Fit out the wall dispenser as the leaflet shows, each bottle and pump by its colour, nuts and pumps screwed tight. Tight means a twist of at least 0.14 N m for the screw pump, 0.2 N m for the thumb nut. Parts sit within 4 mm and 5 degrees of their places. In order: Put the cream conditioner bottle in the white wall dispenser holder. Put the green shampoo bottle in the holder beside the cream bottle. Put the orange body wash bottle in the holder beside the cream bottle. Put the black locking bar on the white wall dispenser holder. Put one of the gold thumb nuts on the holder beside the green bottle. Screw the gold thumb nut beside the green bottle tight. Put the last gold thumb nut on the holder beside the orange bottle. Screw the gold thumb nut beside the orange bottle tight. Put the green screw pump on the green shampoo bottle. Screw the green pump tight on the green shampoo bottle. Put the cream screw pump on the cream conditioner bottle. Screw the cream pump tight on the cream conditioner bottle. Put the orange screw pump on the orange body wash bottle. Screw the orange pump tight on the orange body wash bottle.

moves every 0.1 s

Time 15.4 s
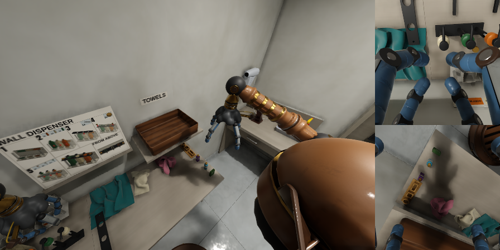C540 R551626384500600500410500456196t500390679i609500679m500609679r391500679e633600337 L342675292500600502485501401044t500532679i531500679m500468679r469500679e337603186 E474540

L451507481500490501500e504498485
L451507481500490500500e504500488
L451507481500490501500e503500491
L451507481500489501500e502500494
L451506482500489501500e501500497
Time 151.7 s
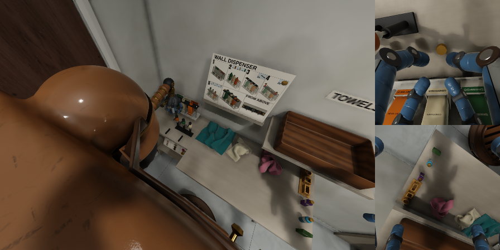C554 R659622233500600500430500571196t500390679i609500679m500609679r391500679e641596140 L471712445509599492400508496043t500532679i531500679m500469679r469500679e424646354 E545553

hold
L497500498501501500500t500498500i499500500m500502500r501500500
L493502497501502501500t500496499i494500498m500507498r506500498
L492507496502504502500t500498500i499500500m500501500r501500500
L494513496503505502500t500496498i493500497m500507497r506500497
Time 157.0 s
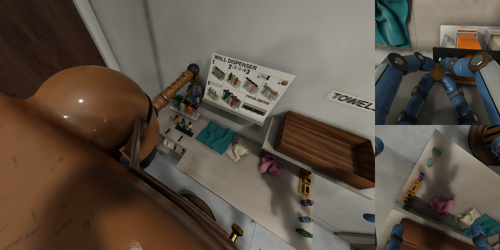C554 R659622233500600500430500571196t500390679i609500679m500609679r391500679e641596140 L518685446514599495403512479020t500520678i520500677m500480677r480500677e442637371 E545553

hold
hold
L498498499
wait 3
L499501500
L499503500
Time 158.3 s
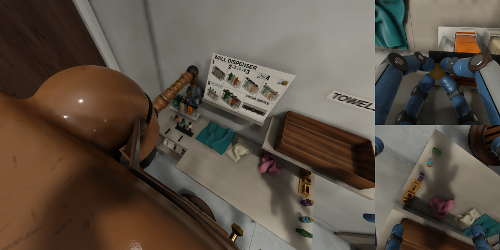C554 R659622233500600500430500571196t500390679i609500679m500609679r391500679e641596140 L517689446514599495403512479020t500520678i520500677m500480677r480500677e442638370 E545553

L499503499
L500502499i485499492m500515492
L500501498
L501500498
L501500499
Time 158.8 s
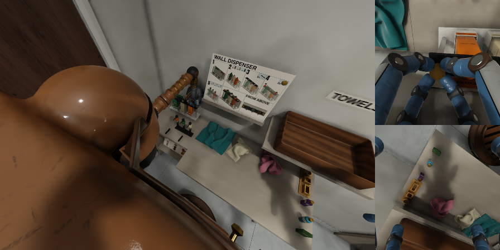C554 R659622233500600500430500571196t500390679i609500679m500609679r391500679e641596140 L518690446514599495403513479020t500520678i520500677m500480677r480500677e443639369 E545553

L501500499
L501500499
L500501499
hold
L499502500
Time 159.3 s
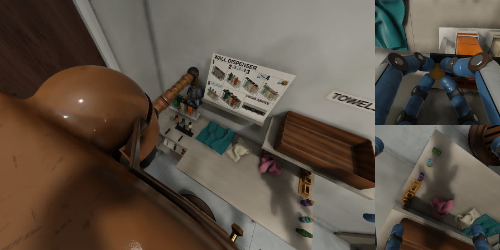C554 R659622233500600500430500571196t500390679i609500679m500609679r391500679e641596140 L518691446514599495403512479020t500520678i520500677m500480678r481500677e443639369 E545553

L499503500
hold
hold
L499501499503499497500t500493496i488500494m500512494r511500494
L499499498506499495500t500498499i496500498m500504498r504500498
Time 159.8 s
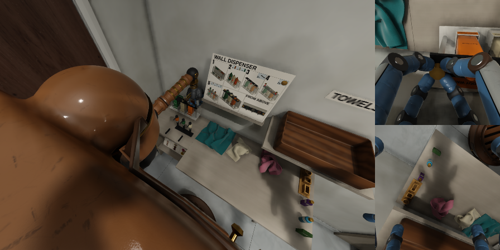C554 R659623233500600500430500571196t500390679i609500679m500609679r391500679e641596140 L518691446516599499404515479020t500520677i520500678m501480678r481500677e442640368 E545553

L498497498507499494500t500501500i501500500m500499500r499500500
L498496498507498494500t500501500i501500500m500499500r499500500
L499497499503492495500t500501500i501500500m500498500r498500500e495508491
L499498499498484497500t500502499i502500499m500498499
L500499499494474498500t500503499i503500499m500497499r497500499
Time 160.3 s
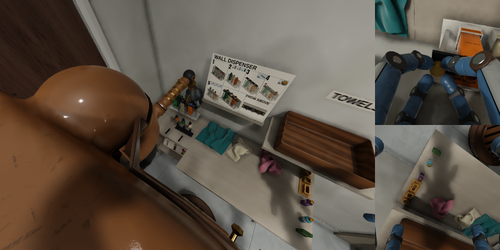C554 R659622233500600500430500571196t500390679i609500679m500609679r391500679e641595140 L518690446523597507411524462026t500523677i523501678m501477678r478500677e439646361 E545553

L500500499492467498500t500502500m500498500r498500500
L499500500491464497500i501499500
L499499499492465497500t500501501i501499501m500499501r499500501e511506497
L499499499493471498500t500502501i501500501m500498501r498500501
L498499499495479499500i502500501r497500501
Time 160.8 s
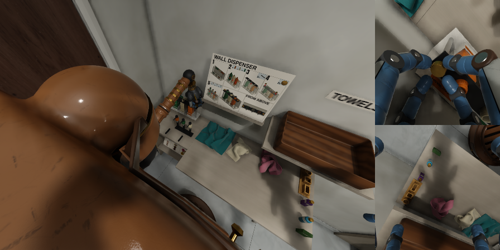C554 R659622233500600500430500571196t500390679i609500679m500609679r391500679e641595140 L518690446523597506451517415031t500525678i526500678m501475678r476500678e444650359 E545553

L499501499497485500500
L500501500498489502500t500501500
L500501500499494502500
L499500500500498500500
Lm499499500
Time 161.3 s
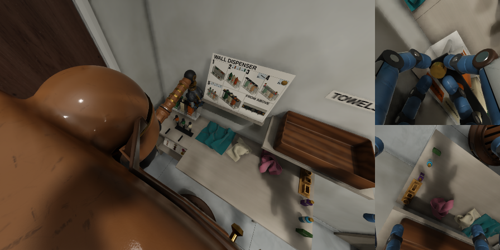C554 R659622233500600500430500571196t500390679i609500679m500609679r391500679e641595140 L518690446521598507463515408033t500527678i527500678m501474678r475500678e446651358 E545553

Lr498501501
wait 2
L499500500499500501500t500496501i496500501m500504501r503500501
L499500500498500501500
L500500500498500501500t500495500i495500500m500505500r504500500
L500500499498502501500t500494500i494500500m500506500r505500500
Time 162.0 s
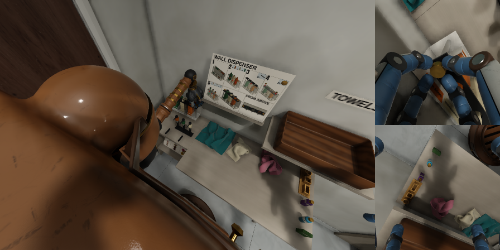C554 R659622233500600500430500571196t500390679i609500679m500609679r391500679e641596140 L518690446519598505463512408026t500523679i523500679m500478679r477500679e447650359 E545553

L499500499500508501500t500496498i495500498m500505498r504500498
L499501499503517501500t500493496i491500495m500509495r509500495
L499501500506531501500t500490493i486501491m500514491r514500491e490492506
L499500500509544501500t500490494i485501491m501515491r515500492
L499499500510550501500t500490494i485501491m501516491r515500492
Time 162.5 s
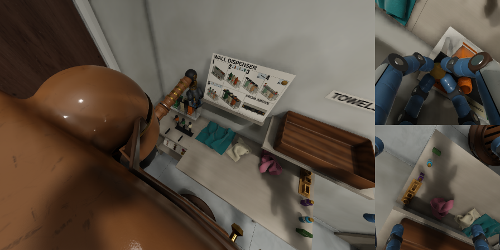C554 R659622233500600500430500571196t500390679i609500679m500609679r391500679e641595140 L518691445519598504425517436020t500520678i520499678m500481678r480500677e443646362 E545553

L499499500510551502500m501515491e486485510
L499499500510550502500i486501492
L498499500510549501500
L498499500509549501500
L499499500510549501500i487502494m501516491r516500491e488484510
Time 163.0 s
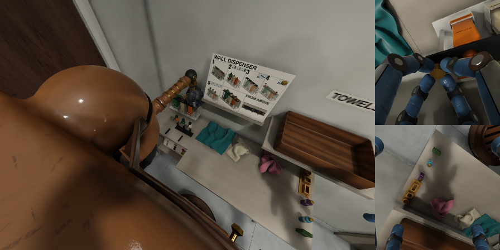C554 R659622233500600500430500571196t500390679i609500679m500609679r391500679e641596140 L518691445519598503405517528020t500520677i519499676m499480678r480500678e436640366 E545553

L499498500510548501500
L499498500510548501500
L499499501510548501500
L499499501510548501500i489503495r517499490e491483509
L499499500510549501500
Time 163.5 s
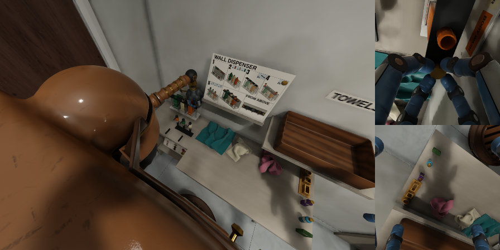C554 R659622233500600500430500571196t500390679i609500679m500609679r391500679e641596140 L518691445518598503467503594020t500520678i519499676m498481677r479500678e430631371 E545553

L499498500510549501500
L499498501509543501500
L499498501507533500500m503514493
L500498500505521499500
L500498500503509499500
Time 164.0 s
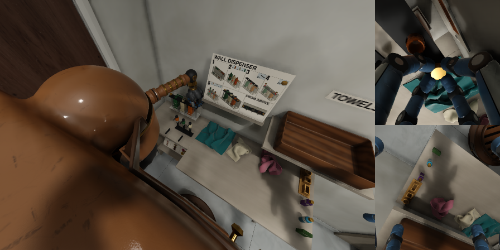C554 R659623233500600500430500571196t500390679i609500679m500609679r391500679e641596140 L518691445518598503536490593020t500521678i519500677m499482677r479500678e426625374 E545553

L500498501501502499500
hold
Lm502513493r518499489
Lt500495497i494501497m501507497r509499495
L499497500502499498500t500501500i499500500m500501500r500500501
L499496500502499496500i501500500m500499500r499500500
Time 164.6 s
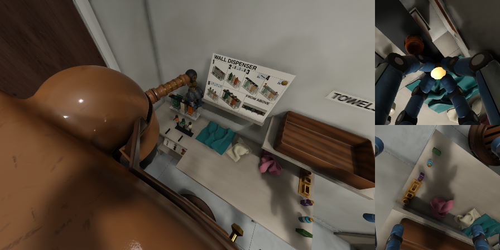C554 R659623233500600500430500571196t500390679i609500679m500609679r391500679e641596140 L518691445519598504538489592021t500522678i520500677m499481677r479500679e426625373 E545553

L499496500502499496500t500501500i502500500m500499500r499500500
L499497500501494497500t500502500i502500499m500499499r498500499
L500499499497484498500t500503500i503500500m500499499r497500499e501504498
L500499499494472498500i502500500m500499499
L500499499491461497500m500499499
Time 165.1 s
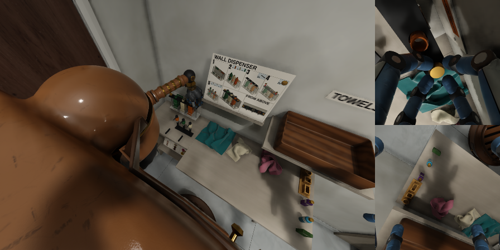C554 R659622233500600500430500571196t500390679i609500679m500609679r391500679e641595140 L518690446523597507514490598028t500525678i523500677m500477677r475500678e425628371 E545553

L500499499489454497500
L499500499488452497500
L500500499489452497500t500501500i501500501m500498501r499500501e512514494
L500500499489452497500i502500501
L499499499489452497500t500502500i503500501m500497501r498500500
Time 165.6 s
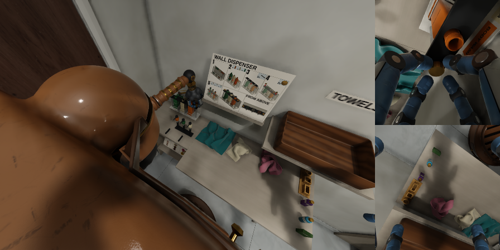C554 R659622233500600500430500571196t500390679i609500679m500609679r391500679e641595140 L518690445523597506431512571030t500526678i524500678m500476677r474500679e430637366 E545553

L499499499489452497500t500501501i503500501m500497502r499500500
L500499499489452497500e514511495
L500500499488452497500
L499500500488452497500
L499500499489453497500
